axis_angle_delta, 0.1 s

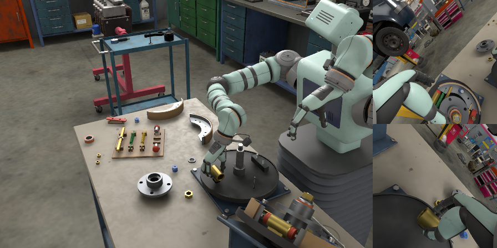R 536 7 81, -20 0 -98, 98 0 -20, 24, tips 14 21 105, 17 57 105, 4 58 105. L 444 281 379, 0 0 -100, -100 0 0, 81, tips 13 10 103, 18 -89 104, 3 -90 105. Base. Camera 983 794 814, -34 -79 -51, -91 41 -3

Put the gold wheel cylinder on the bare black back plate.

right position: -0.1 -0.3 -0.1; rotation: -0.11 0.13 -0.99 0.5; gripper: 0.9; thumb: 0.1 1.9 -0.6; index: -0.1 -1.3 -0.4; middle: 0.0 -0.7 -0.3
left position: 0.0 0.0 0.0; rotation: 0.98 0.18 -0.04 0.1
base: 0.0 0.0 0.0
